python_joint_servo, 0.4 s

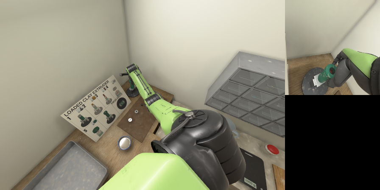R joints 39 18 63 -69 24, 671 -365 159, 0 0 -100, 85 -52 0, 33, tips 14 13 125, 16 77 125, 6 45 69, -10 42 62. Torso joints 866. Base. Head -38 52. Camera 109 -47 754, 49 -38 -78, -62 -79 0
arm.servo_j([0.679, 0.318, 1.106, -1.207, 0.423])
arm.gripper.move(0.033)
arm.move_thumb(0.014, 0.013, 0.125)
arm.move_index(0.016, 0.077, 0.125)
arm.move_middle(0.006, 0.045, 0.069)
arm.move_ring(-0.010, 0.042, 0.062)
torso.move(0.866)
base.move(0.000, 0.000, 0.000)
head.move(-0.666, 0.900)

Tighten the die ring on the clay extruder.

arm.servo_j([0.680, 0.318, 1.105, -1.208, 0.423])
arm.gripper.move(0.016)
arm.move_thumb(-0.004, 0.026, 0.125)
arm.move_index(0.035, 0.064, 0.125)
base.move(0.000, 0.000, -0.001)
